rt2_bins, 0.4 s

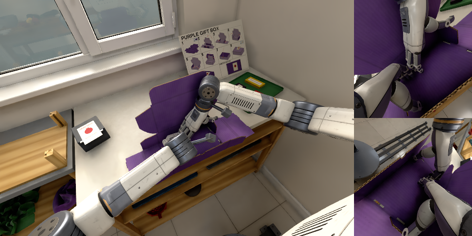R 533 -65 880, 11 -35 -93, -8 93 -36, 96, tips 18 -37 106, 21 130 107, 3 130 108, -13 131 104, -31 125 83. L 492 62 867, 1 -1 -100, -99 14 -1, 71, tips 14 -3 124, 21 -86 126, 4 -91 125, -12 -91 121, -28 -93 108. Base. Camera 157 180 1440, 65 -24 -72, -43 -90 -9

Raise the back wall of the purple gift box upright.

0 128 127 122 122 128 127 0 127 128 128 128 128 128 128 128 128 128 128 128 128 128 128 129 147 159 130 131 80 68 128 129 128 128 128 128 128 128 128 128 128 128 128 128 128 128 128 128
